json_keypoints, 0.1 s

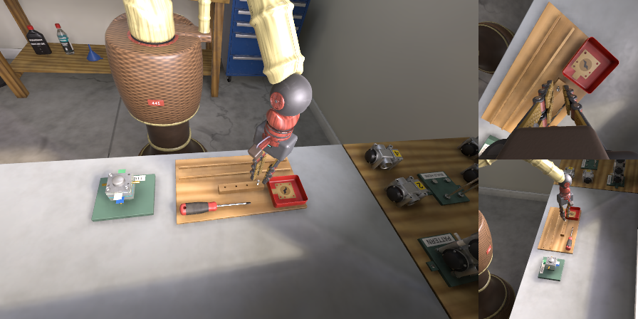R 596 351 75, 1 0 -100, 72 69 1, 21. Camera 952 172 601, -61 17 -77, 12 98 13
{"arm": {"points": [595.5, 351.1, 194.7, 581.5, 337.3, 74.6, 611.1, 365.4, 74.8]}}

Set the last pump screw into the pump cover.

{"arm": {"points": [595.4, 350.1, 186.3, 580.6, 337.3, 66.2, 610.1, 365.5, 66.5]}}
